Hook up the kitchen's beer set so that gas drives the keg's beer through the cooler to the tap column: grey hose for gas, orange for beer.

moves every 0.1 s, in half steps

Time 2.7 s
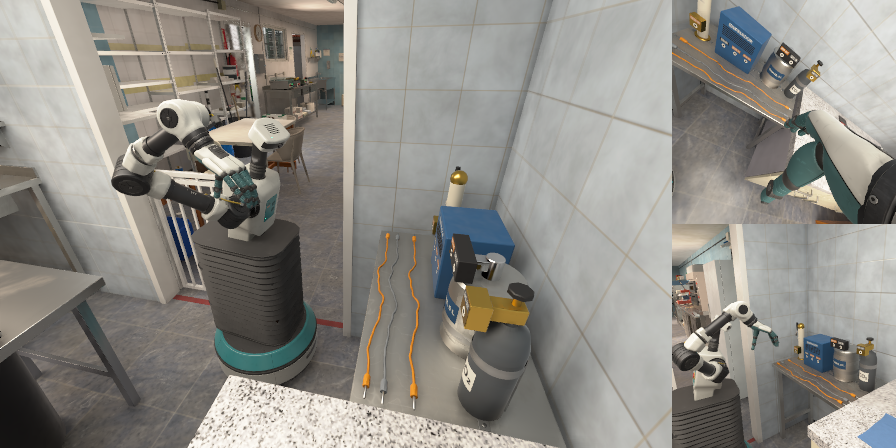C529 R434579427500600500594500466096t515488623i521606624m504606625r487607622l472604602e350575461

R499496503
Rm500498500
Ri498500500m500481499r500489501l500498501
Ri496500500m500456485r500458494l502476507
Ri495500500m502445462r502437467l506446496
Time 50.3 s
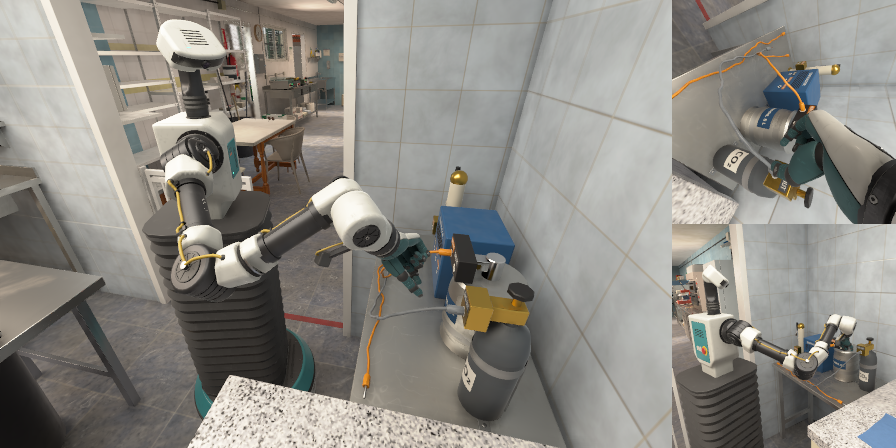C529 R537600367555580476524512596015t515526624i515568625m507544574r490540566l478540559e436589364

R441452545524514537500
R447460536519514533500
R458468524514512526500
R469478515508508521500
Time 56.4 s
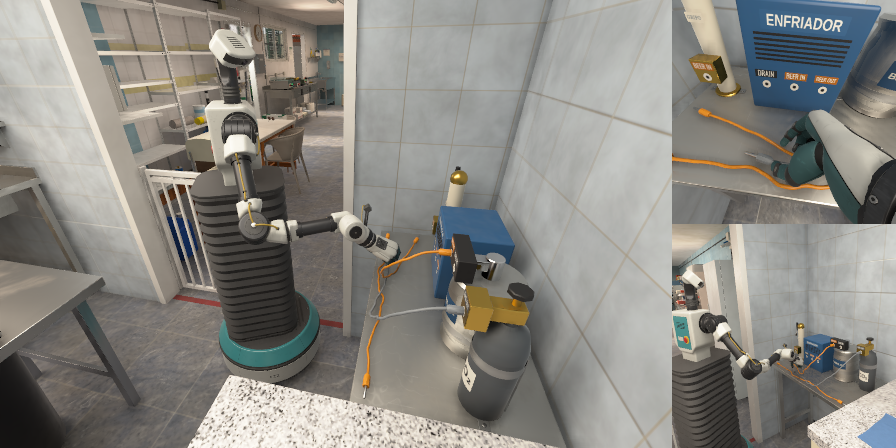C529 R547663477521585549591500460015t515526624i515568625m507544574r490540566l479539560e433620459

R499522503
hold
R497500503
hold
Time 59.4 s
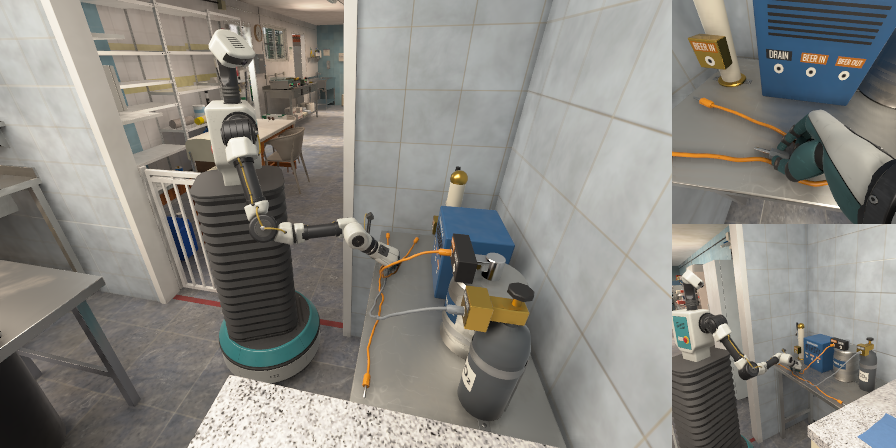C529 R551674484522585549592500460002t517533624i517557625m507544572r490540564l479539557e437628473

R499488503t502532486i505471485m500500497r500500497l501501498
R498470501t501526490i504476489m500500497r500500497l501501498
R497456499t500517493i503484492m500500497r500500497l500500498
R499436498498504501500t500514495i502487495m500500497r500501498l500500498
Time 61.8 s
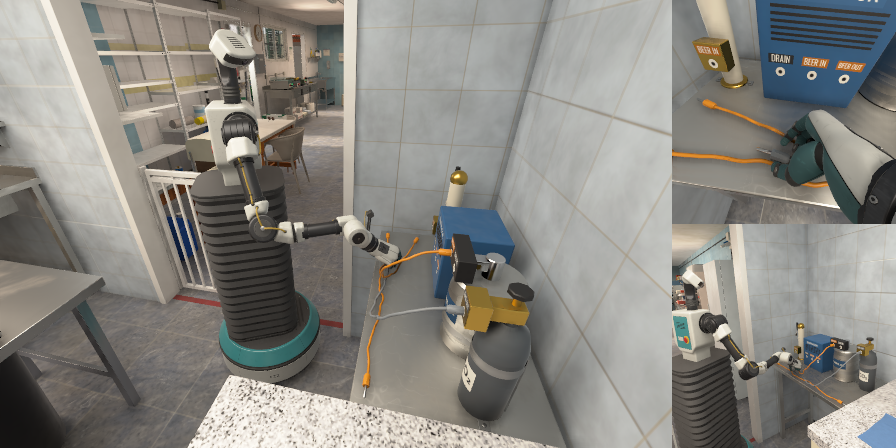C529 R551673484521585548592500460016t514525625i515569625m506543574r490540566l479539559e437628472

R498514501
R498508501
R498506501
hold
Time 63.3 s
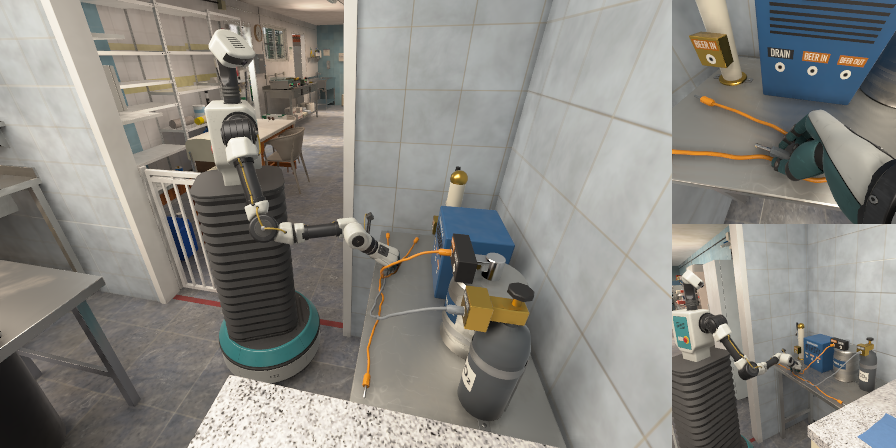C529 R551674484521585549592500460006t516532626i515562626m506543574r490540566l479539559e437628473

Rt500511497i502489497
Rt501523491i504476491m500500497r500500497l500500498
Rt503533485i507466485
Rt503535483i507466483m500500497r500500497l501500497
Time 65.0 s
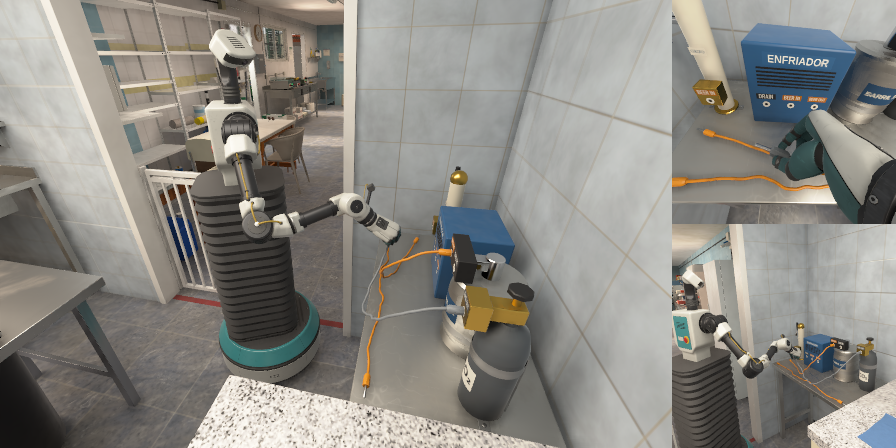C529 R549644480527586543585500447003t516534625i516560626m507545563r490542556l478541551e436620460

R481408454491540499500
R482428436488548496500
R486444424485552495500
R487454417484552492500
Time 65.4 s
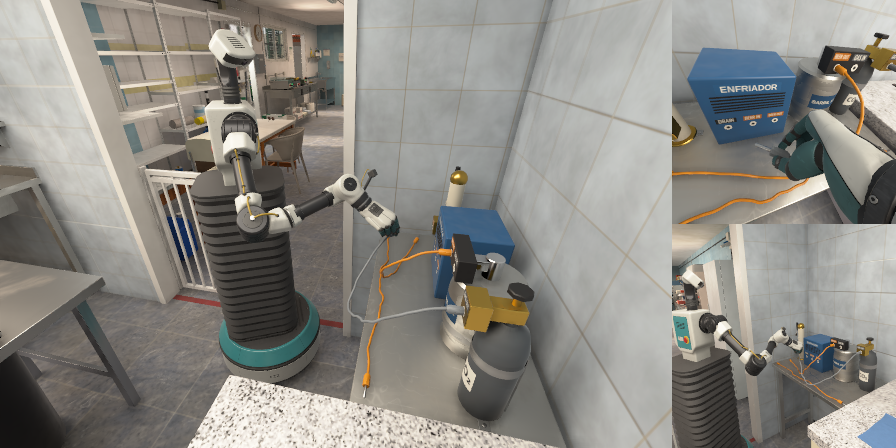C529 R546630465541588523562492422003t516534625i516560626m507545563r490543556l478541551e436612451

R485458413483552490500
R483460412481552486500
R482460414480550484500
R478458416480548482500
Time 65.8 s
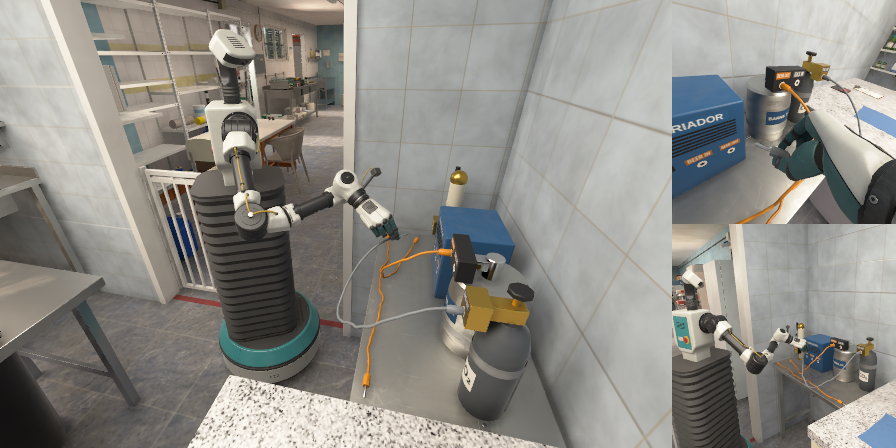C529 R543621446554584495529476407003t516534625i516560626m507545563r490543556l478541551e435608448

R478456416479548481500
R480452415480546478500
R484450414482546477500
R490450413483542479500
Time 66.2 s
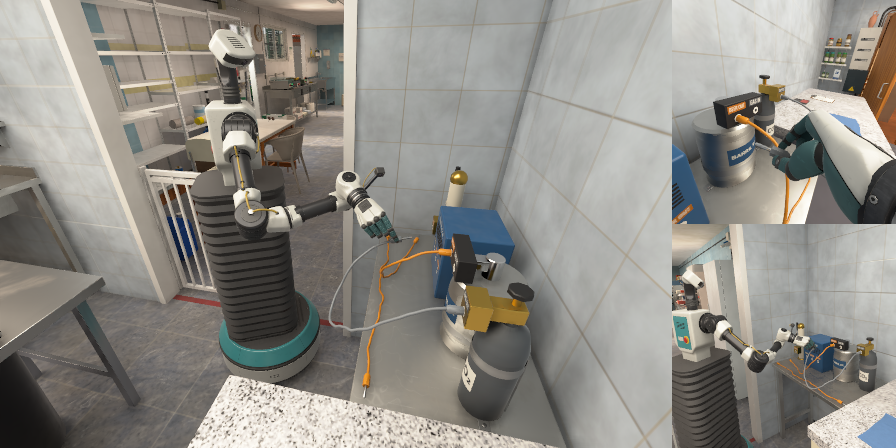C529 R540611426560572466493462408003t516534625i516560626m507545563r490543556l478541551e436606447

R501456409489540485500
R518472408500532496500
R534490410515522505500
R544508423526510511500
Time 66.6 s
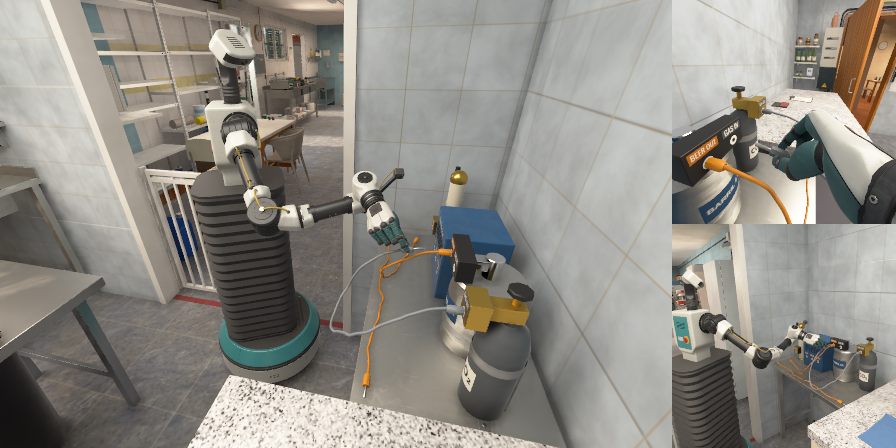C529 R543607409554572456474464410003t516534625i516560626m507545563r490543556l478541551e446605449

R547516441531502511500
R544518460530496509500
R533512475524494505500
R522508486517494504500
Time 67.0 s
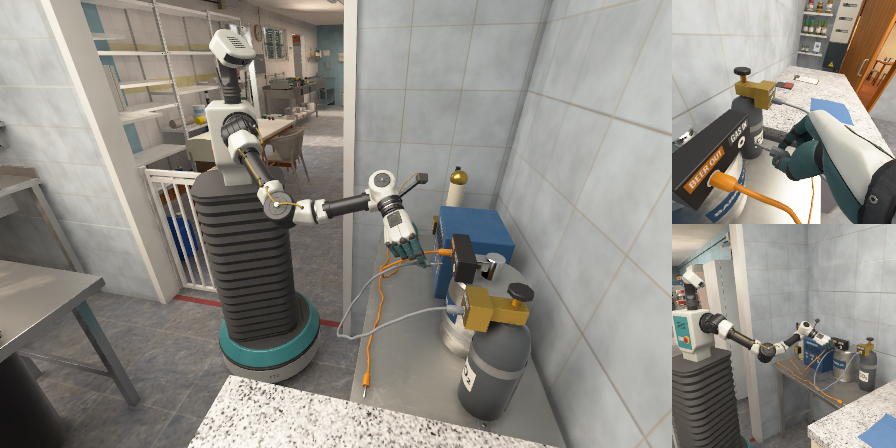C529 R552611399549583473477483404003t516534625i516560626m507545563r490543556l478541551e458602454

R513502495512496502500
hold
R499496503
hold
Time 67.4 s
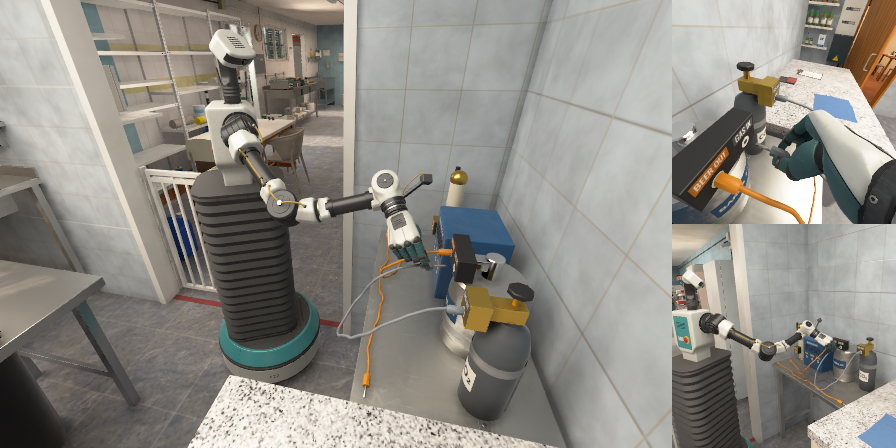C529 R553612398549584477478486403003t516534625i516560626m507545563r490543556l478541551e461601455

hold
hold
hold
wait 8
R500496500501498502500
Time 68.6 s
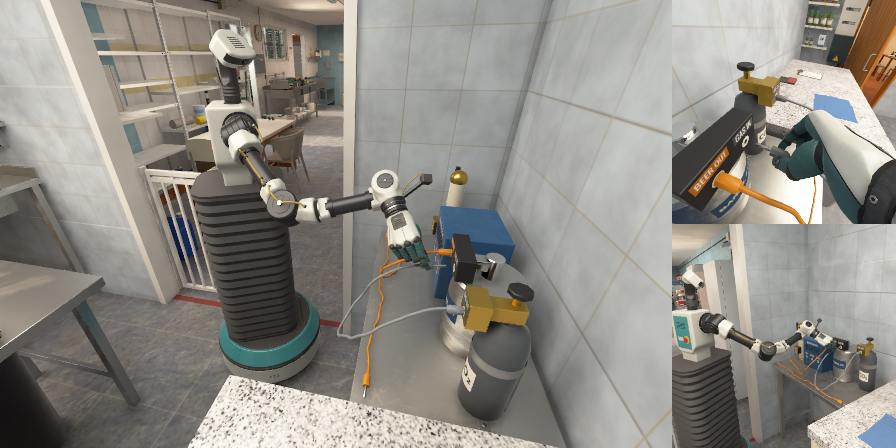C529 R554612398549584477478486403003t516534625i516560626m507545563r490543556l478541551e461601455

R506494498500496506500
R510494498501494508500
R510494498501496508500
R508494499502496506500
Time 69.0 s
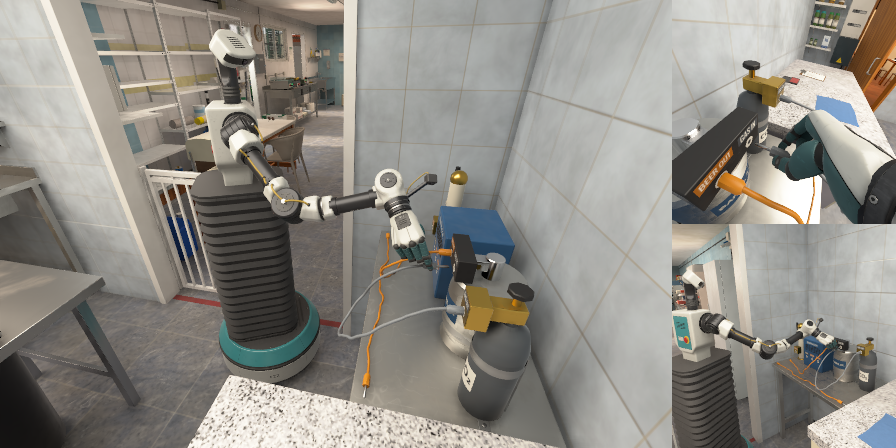C529 R555612398546586479482486403003t516534625i516560626m507545563r490543556l478541551e465599458

R508494499502498504500
R506496500
R506496500
R509494501
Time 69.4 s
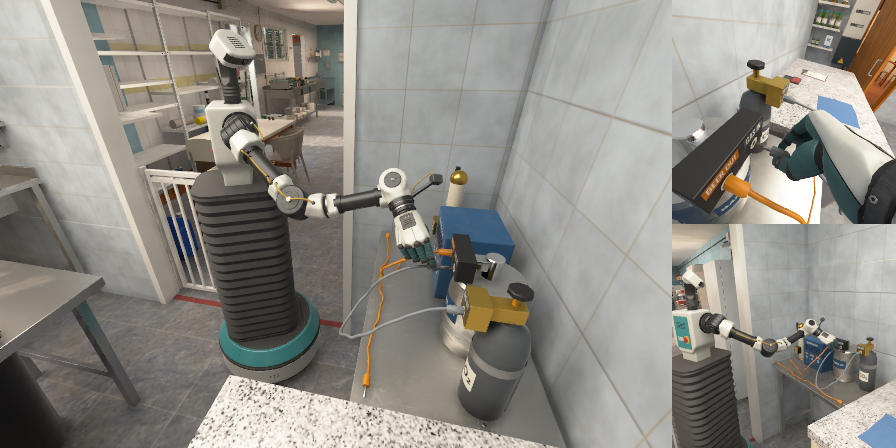C529 R558612397544587480483486402003t516534625i516560626m507545563r490543556l478541551e468598460

R509496501
R506496500
R504494500
hold
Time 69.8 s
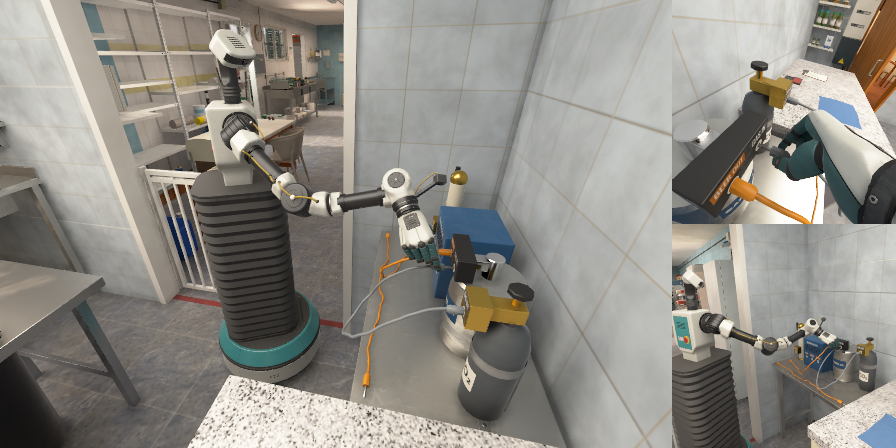C529 R560612397544587480483486402003t516534625i516560626m507545563r490543556l478541551e471597462

hold
hold
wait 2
R494494502
hold
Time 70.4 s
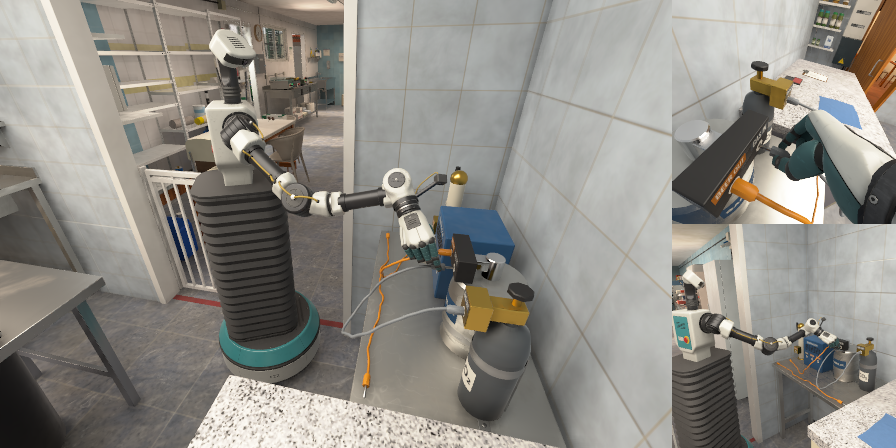C529 R560612397544587480483486402003t516534625i516560626m507545563r490543556l478541551e471597462

hold
R496496502
hold
hold
hold
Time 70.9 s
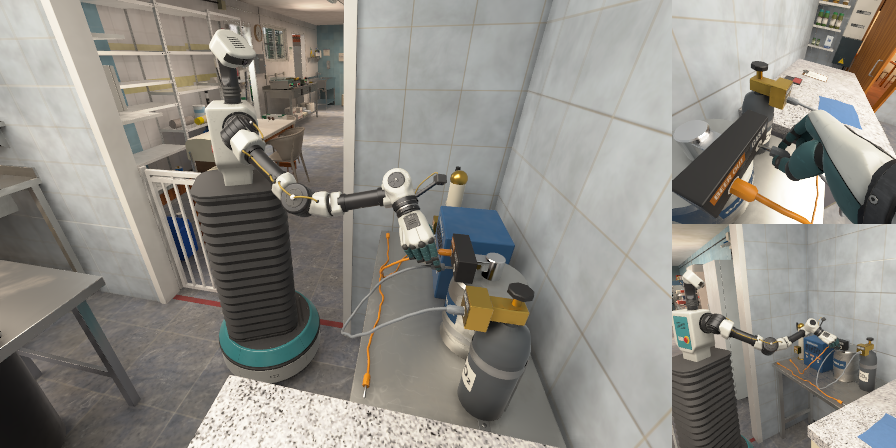C529 R560612396544587480483486402003t516534625i516560626m507545563r490543556l478541551e471597462

R501496502
R507496501
R512496502
R514494503
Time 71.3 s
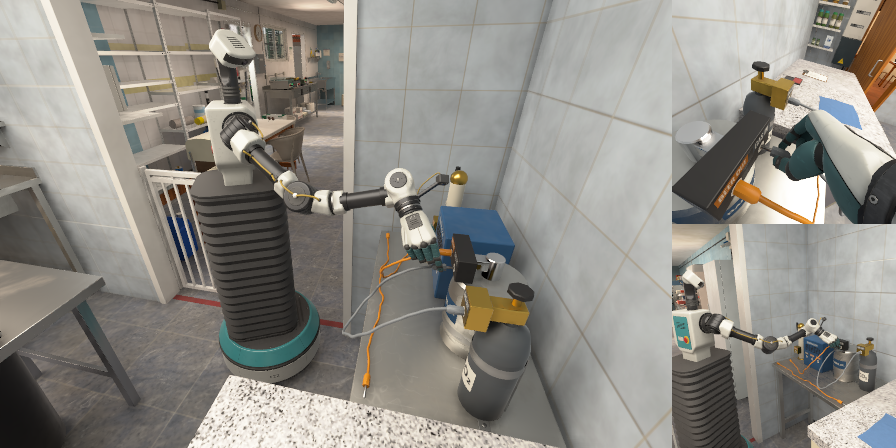C529 R561612396544588480482486403003t515534624i515560626m507545563r490543556l478541551e473596463

R514496503
R517498504
R519498503
R520498502
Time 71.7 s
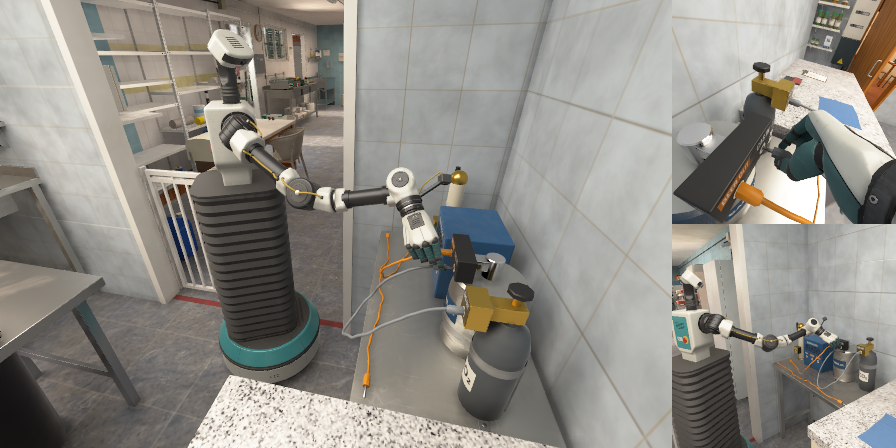C529 R562611396543588480482486403003t512534624i516560626m507545563r490543556l478541551e476594465

hold
Rt510534484
Rt509534484
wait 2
R509502505t505518494i503482493
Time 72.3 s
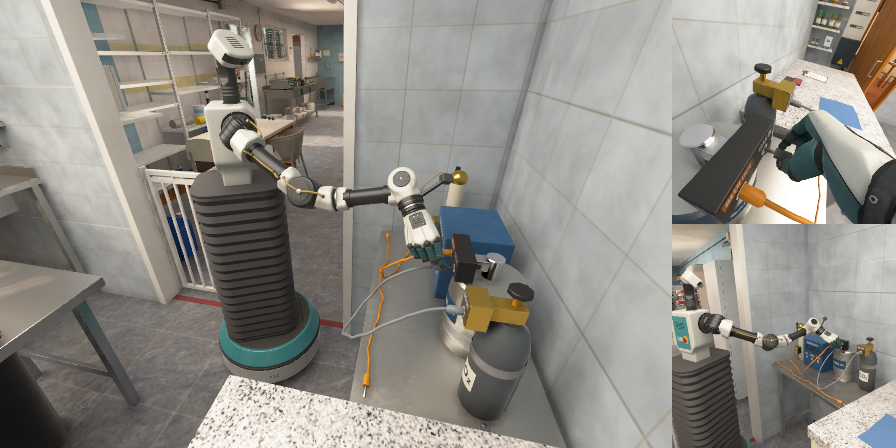C529 R562611396544588479482486403003t509535624i516559626m507545563r490543556l478541551e477593466

R502502504t501500500i500499500
R499502503t501498500i500502500
R495500504t500496500i499504500
R493500505500498500500t502494499i500506499m500500502r500499502l500499501
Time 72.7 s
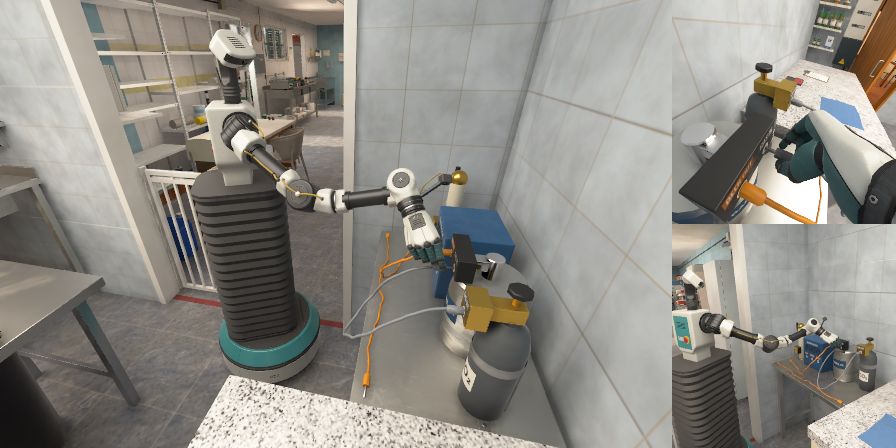C529 R563612396544587480483486402008t510531624i515563626m507545563r490543556l478541551e475595465

R489498505t504494500i500506499m500497504r500496504l501497503
R480496504t504497500i500503499m500499507r500499505l501498505
R470498506i499500500m500500504r500499503
R466500507t502501500i500498500m499501505r500501505l500500502
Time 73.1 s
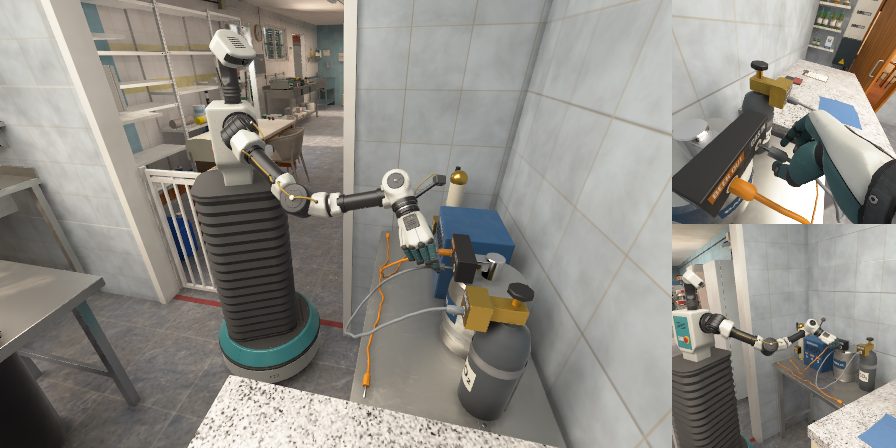C529 R559612396544587480483486402014t514527624i515567625m507543569r490541561l479539555e470597461

R469502509m499500505l500500502
R481500506i500499500
R493498503r500500502l500500502
hold
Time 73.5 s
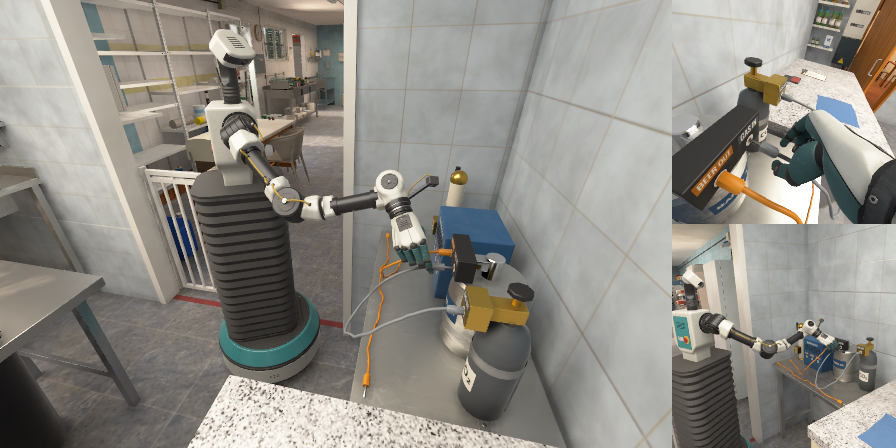C529 R555613397544587480483486402013t515527624i515566625m506543574r490541565l478539558e465599458

Rr500499501l501500502
Rr500499501
Rt500501500i500498500
R495498504t500504500i500496500
R492502506i500495500
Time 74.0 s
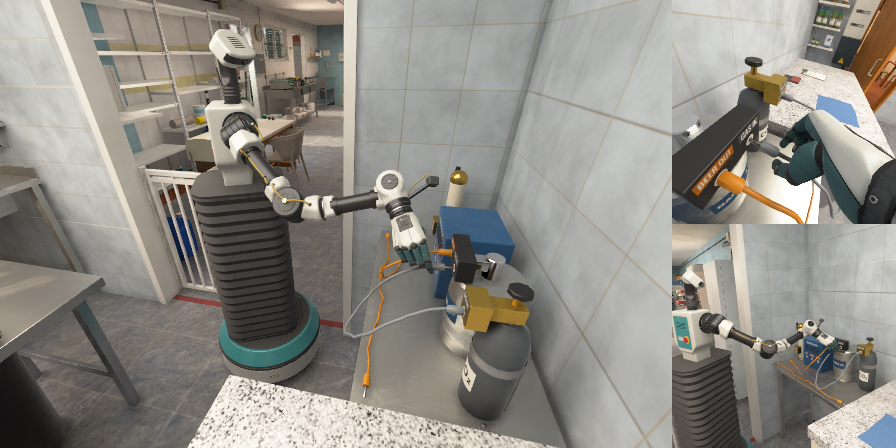C529 R556613397544587480483486402011t515529624i515565625m506543574r490540566l479539559e465599458

R492502506t500503500i500495500
Rt500503500i500495500
R496496502t500503500i501495500
Rt500503500i501495500
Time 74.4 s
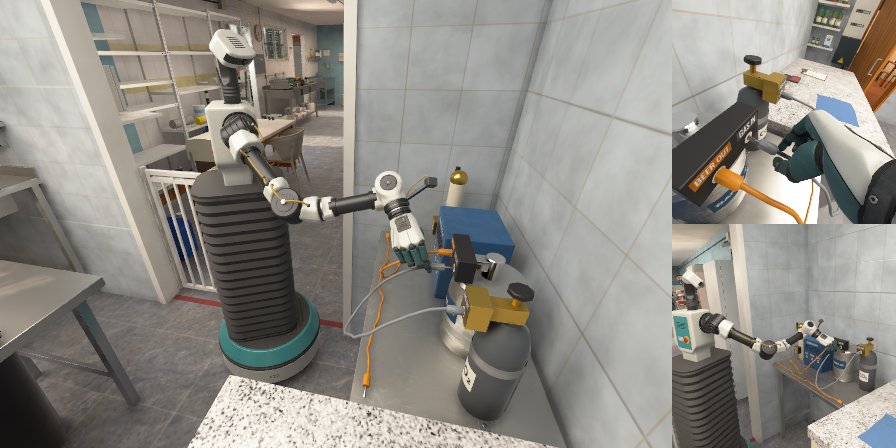C529 R555614398544587480483486402003t515533624i516558626m506543574r490540566l479539559e464600457

Rt500503500i501495500
Rt500503500i500495500
Rt500504500i500498500
R496492502t500505500i500500499
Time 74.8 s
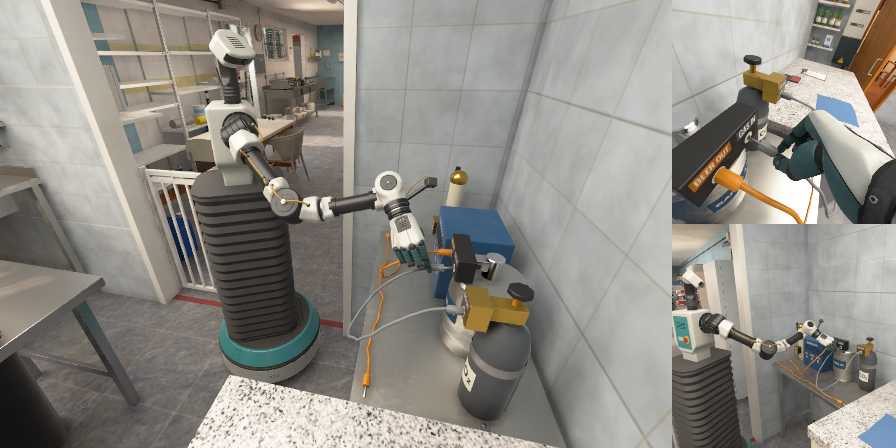C529 R555614398544587480483486402000t515534625i516555626m506543574r490540566l479539559e464600457

R500492500t500506500
R502490499t500507500
R507492501t501507499
R509492501t502508499i501497499
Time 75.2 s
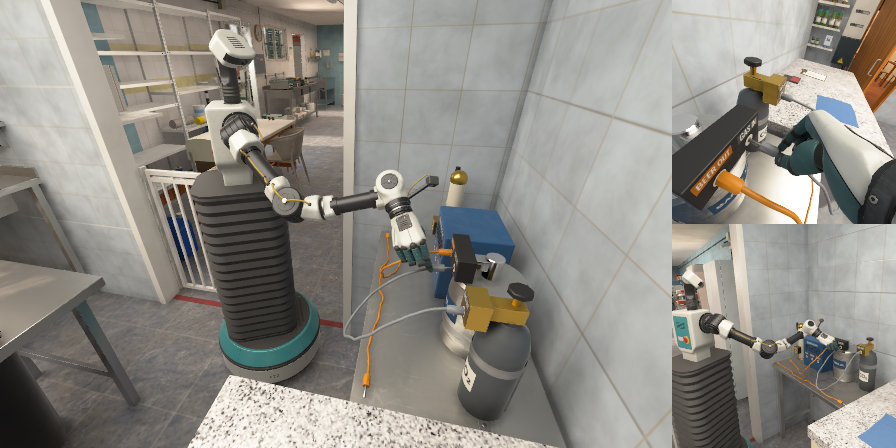C529 R555613397544588480483486402000t512538625i516558626m506543574r490540566l479539559e465599458

R512494502t503511496i501491497m500500499r500500499l500500499
R516494502m500500498r500500498
R519494503l500501498
R520494502t505510497m500500498r500500498
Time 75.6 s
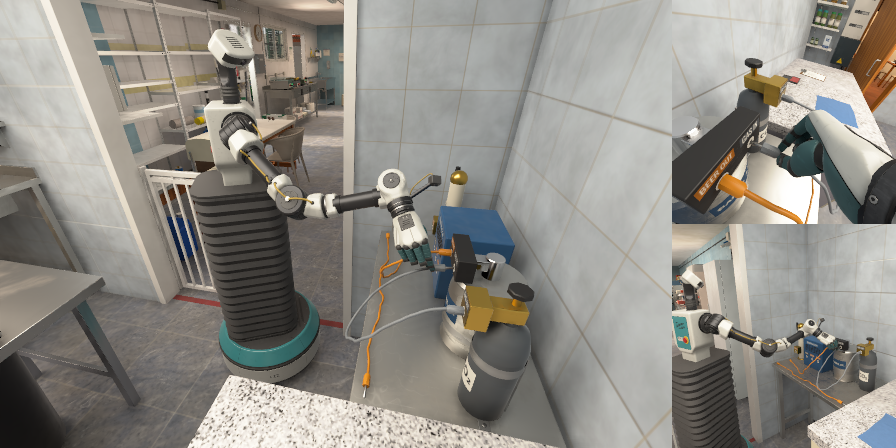C529 R556612397543588480482486403000t510538624i516557626m506544572r490540564l479539558e468598460

R522496502
R527498502
hold
R521502504
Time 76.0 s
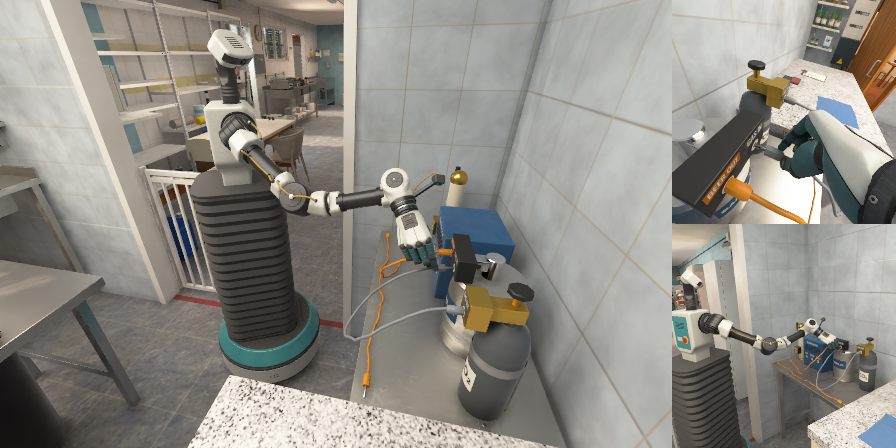C529 R558612396543588480482486403000t503537624i516558626m506544572r490540563l479540557e471597462

hold
hold
R507502506
R500502506t513508499i501493498
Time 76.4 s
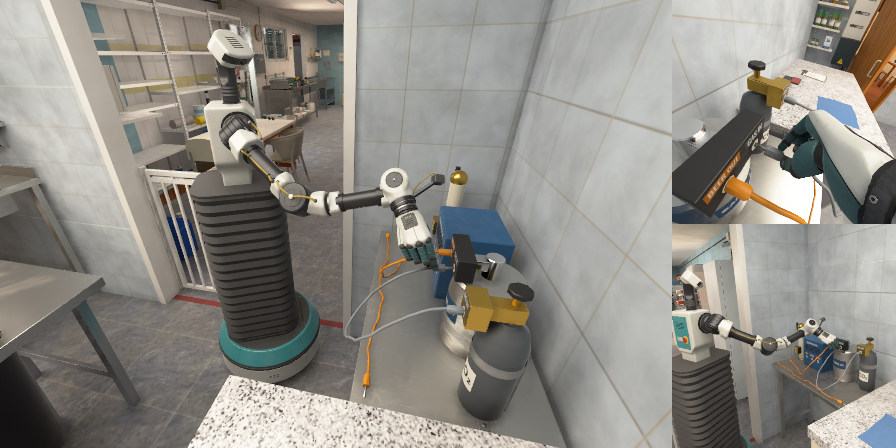C529 R558612397544588480483486403000t503537624i516558626m506544572r490540563l479540557e471597462

R494502507t512500500i500501499m500500501r500500501l500500501
R492502508t511492501i499508500m500500502r500500502l500500502
R492502508498500496500t509490501i499509500
R494500507500500494500t505491500i499508500m500500502r500500502
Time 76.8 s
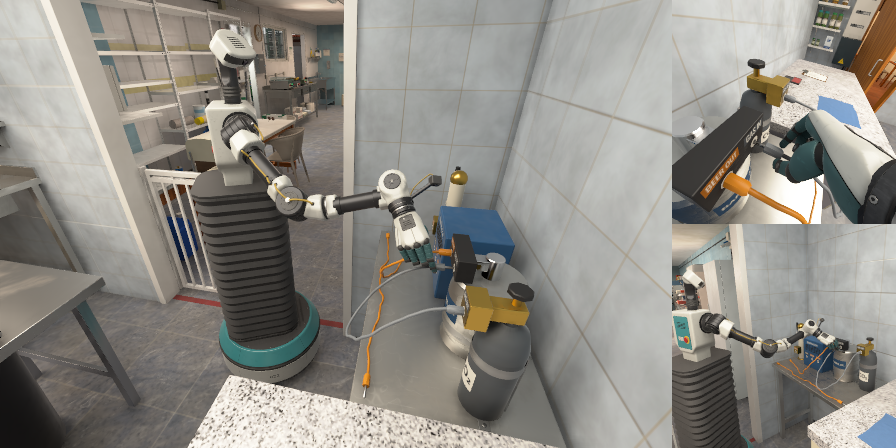C529 R557613397545587480483486402009t514530625i515564626m506544573r490540565l479540559e467599459

R499496503498500490500i500504500l500499501
R506496500498500490500t501499500i500501500
R510496498498500490500
R511496500497500493500
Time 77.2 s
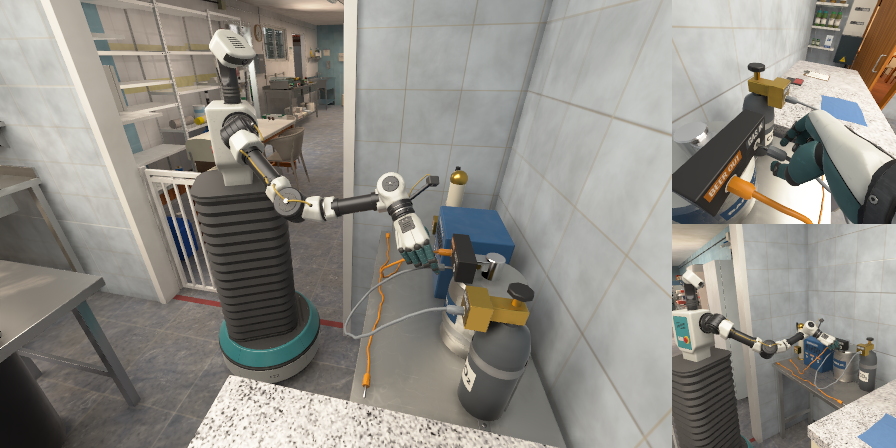C529 R559613397551583478482486403015t516526625i515568626m506544575r490540566l478539560e466600459

hold
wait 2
R496496502
Rt499507500i500494500
R499498503
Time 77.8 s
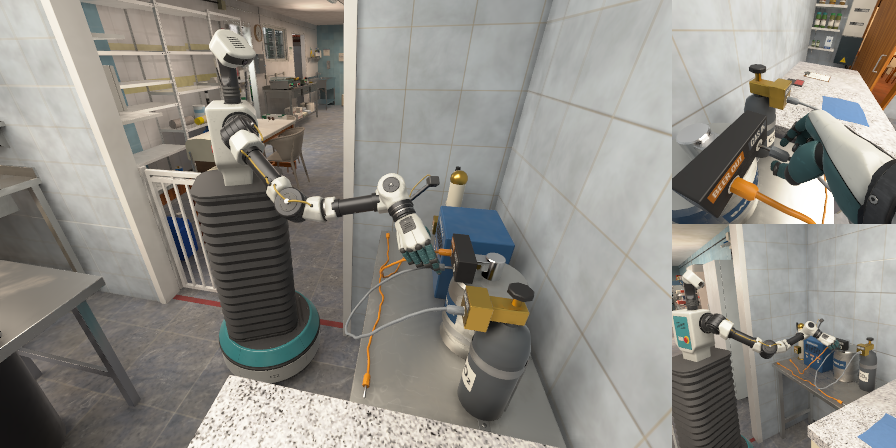C529 R560613397552583478482485403013t515527625i515567626m506544575r490540566l478539560e466600459

R499500503t499506500i500494500
Rt500501500i500494500
Rt500502499i500497499
R496496502t501514496i502488496m500500499r500500499l501500499
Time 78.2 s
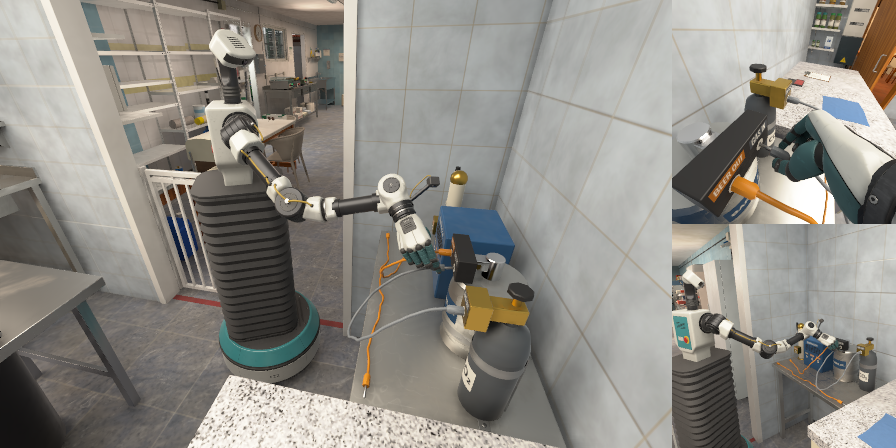C529 R560613397552583478482485403007t515531625i515561626m506544575r490540566l478539560e466600460

Rt503528489i504476489m500500497r500500497l501500497
Rt505538482i507467482
Rt504536482i503466481m500500497r500500497l501500497
Rt503535483m500500497r500500497l501500497
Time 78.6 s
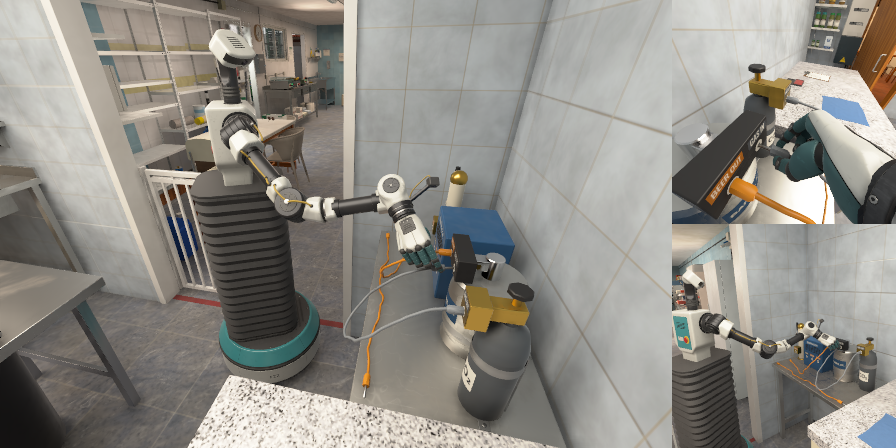C529 R560613396552583478481485403003t515534624i521560626m506544572r491540563l479539557e466600460

R497496503501498502500t505534483m500500497
R495494504503498507500t507534483m500500497r499500497l500500498
R496492502505496511500i506466482m500500497r499500497l500500498
R498490501503496512500
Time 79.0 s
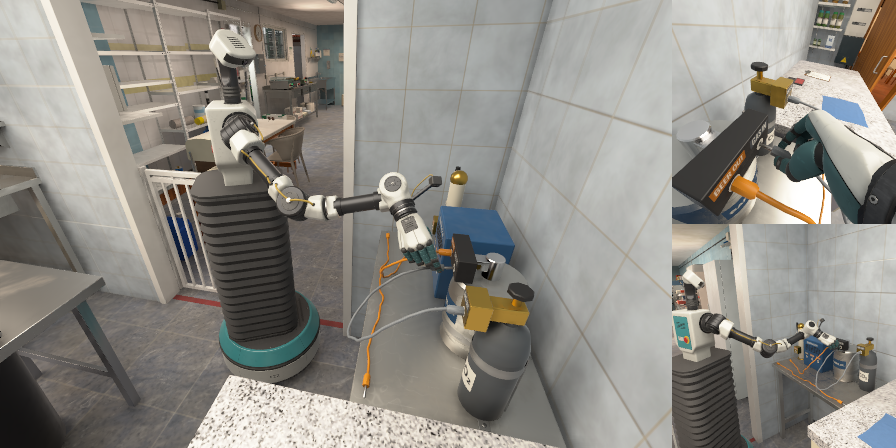C529 R560613397549584479483486402003t514534624i516560625m506544568r490540560l479539554e468599460

R498490501503498512500m500500497r500501498l500501498
hold
Rm500500497r500501498
hold
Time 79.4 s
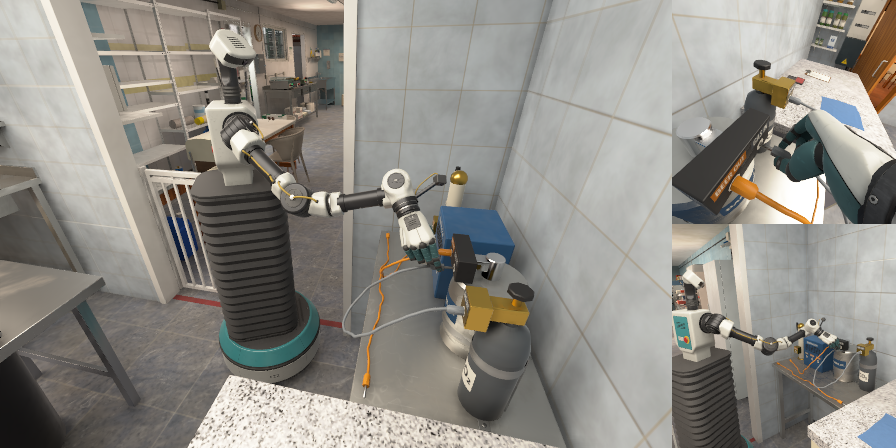C529 R560612397544588481485487402003t514534624i516560625m506544565r490541557l479540552e470597462

Rm500501498r500501499l500501499
hold
R496496502
Rt508535483r500502499l500501499
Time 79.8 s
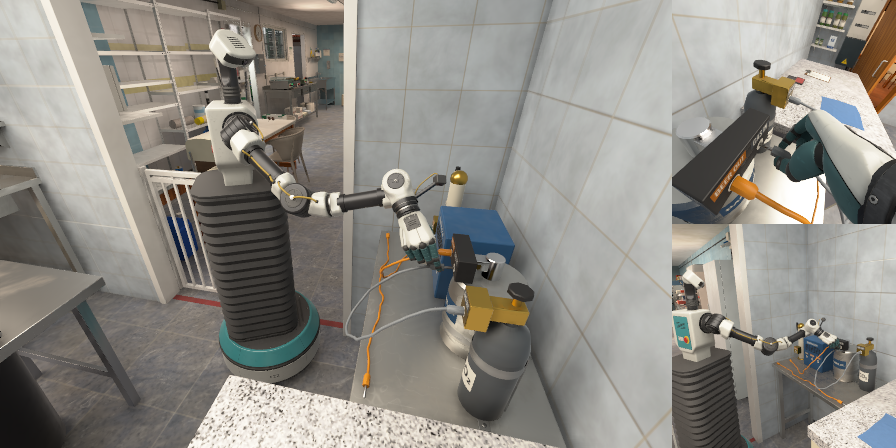C529 R560612397544588481485487402004t514534624i516560625m506545563r490541556l478541551e470597462

R498494501500498504500
R499492498500498506500
R504492500502498506500
R508494503
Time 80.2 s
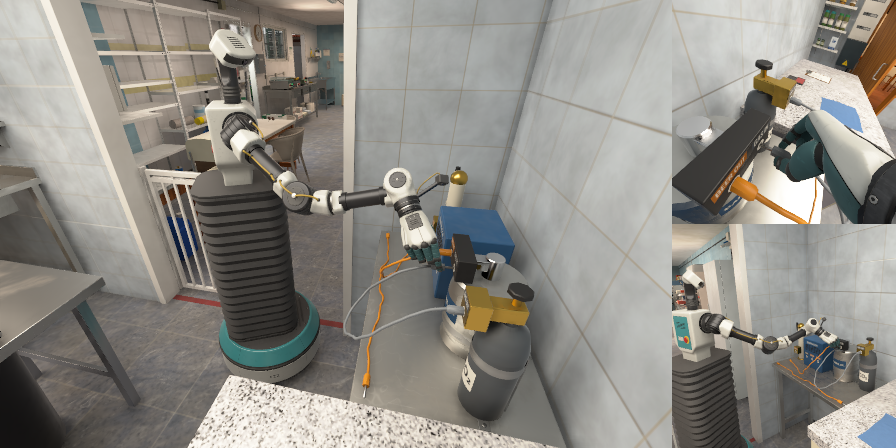C529 R561612396542589482487487402004t514534624i516560625m506545563r490543556l478542550e473595463

R510496504
R510496504
R512496504
R514498503
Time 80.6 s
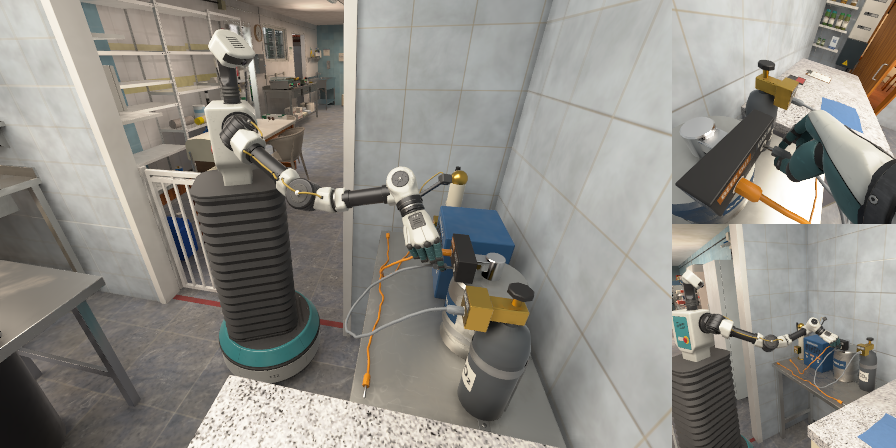C529 R562611396541590483487487402004t513534624i516560625m506545563r490543556l478542550e475594465

R516498502
R513498501
R510496502
R510498504
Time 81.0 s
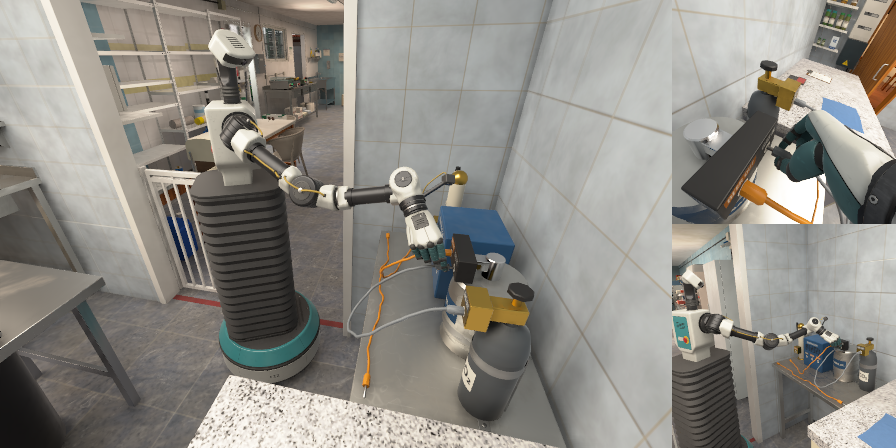C529 R563611396541590483486487402004t513534624i516560625m506545563r490543556l478542550e478592466

hold
hold
hold
Rt510534483
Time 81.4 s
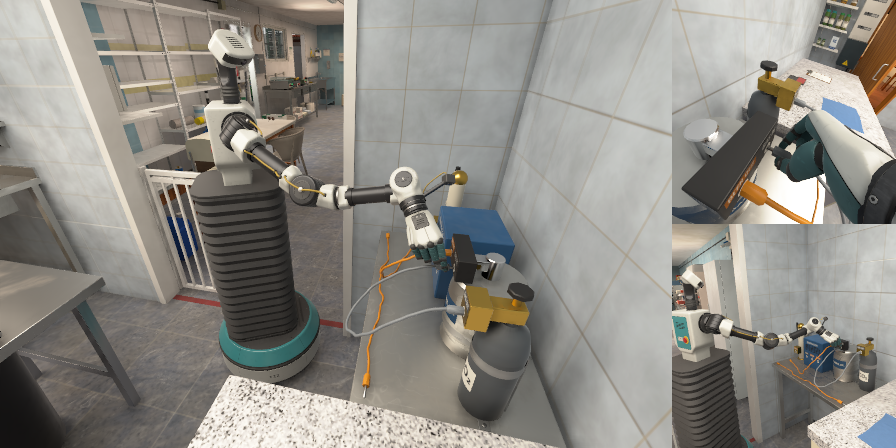C529 R563611396541590483486487402004t513534624i516560625m506545563r490543556l478542550e478592467

Rt508525490i505475489
R503498503t502508498i501492498
R498498501t500499500i500501500
R496498500t500497500i500503500
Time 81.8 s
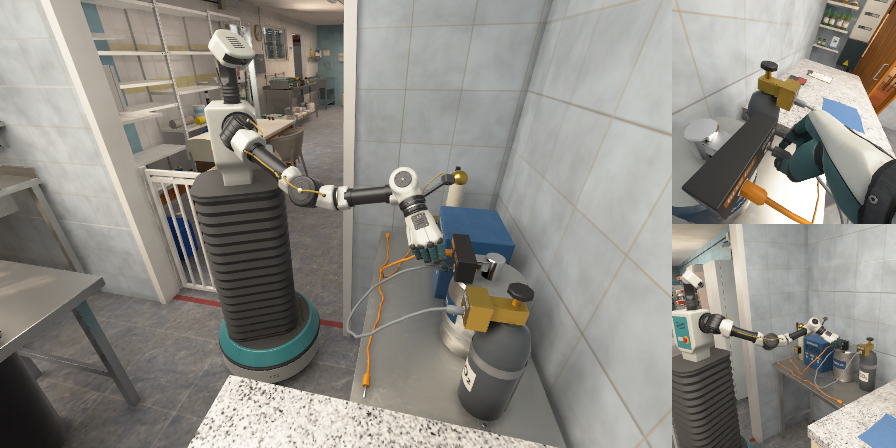C529 R563612396541589483487487402006t512533624i515562626m506545563r490543556l478542550e477592466

R492498501t501496500i500505500
R480498504
R470500506t500498500i500501500
R468500507t501498500m500499505r500498504l501498502
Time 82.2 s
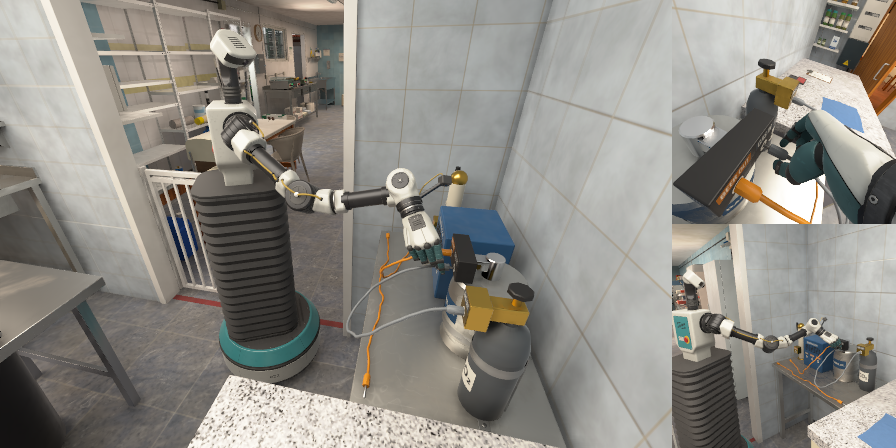C529 R561612396541589483487487402012t513529624i515566626m506545563r490543556l478542550e473595463

R473500507m500499504l501498505
R483500507t502500500m500499507r500498507l500499504
Rr500500504l500499506
Rm500501504r500500502
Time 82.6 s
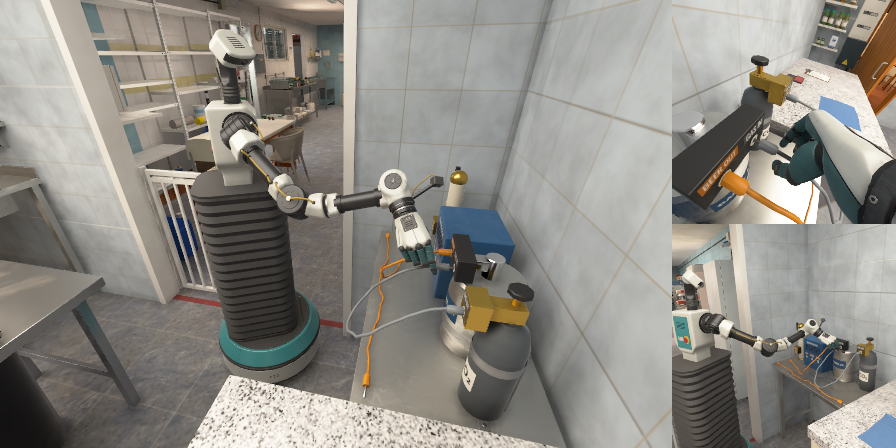C529 R557613397542589483487487402012t515528624i515566626m506543570r490541562l478540556e468598460

Rm500501503r500500502l501499504
Rt500501500i499498500m500500504r500499503
Rt500505500i500494500l500500501
hold
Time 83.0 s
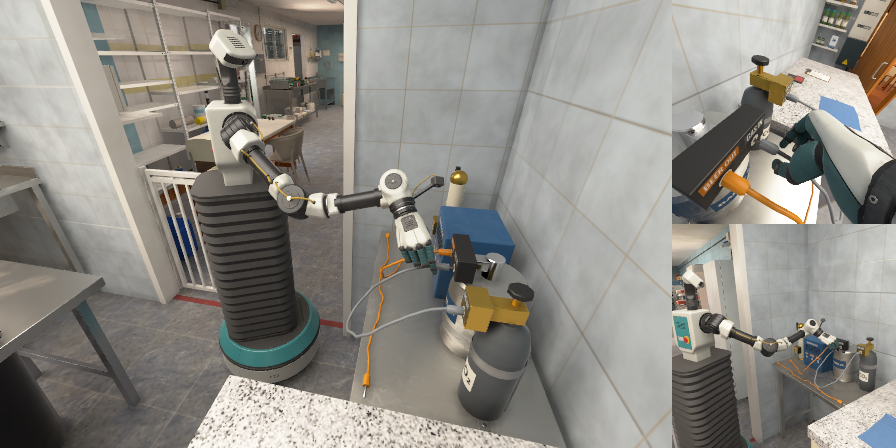C529 R557613397542589483487487402009t515530624i515563626m506544574r491540565l479539560e468598460

Rt500504500i501493500
Rt500504500i501494500
Rt500504500i501494500
Rt500504500i501493499
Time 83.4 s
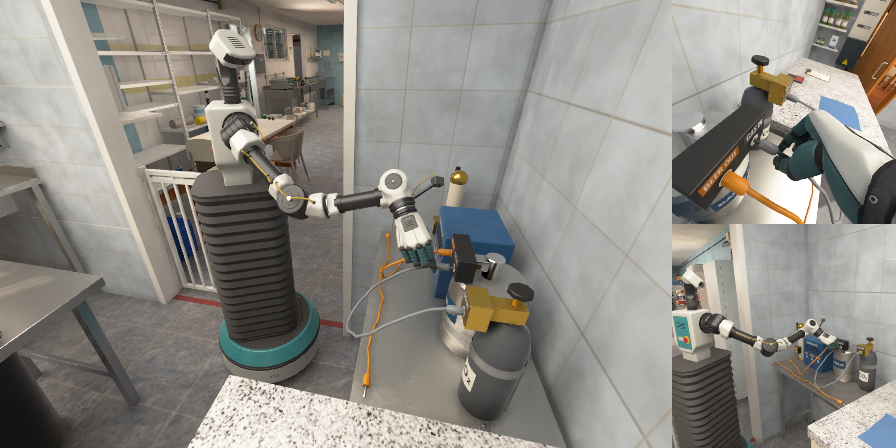C529 R557613397541589483487487402000t515535624i516556626m506544574r491540565l478539560e468598460

Rt500505500i500498499
R496496502t500505500
Rt500506499
Rt500507499
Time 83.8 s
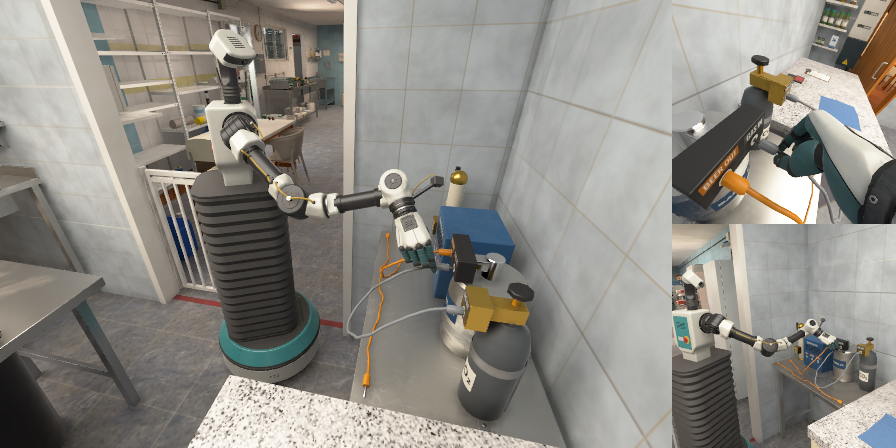C529 R557613397542589483487487402000t515537625i516557626m506544574r491540565l478539560e468598460

Rt501510497i502489497m500500499
Rt502519492i504479492m500500497r500500498l501501498
Rt504528487i506470486r500500497
Rt502525489i503474488m500500497l501500497
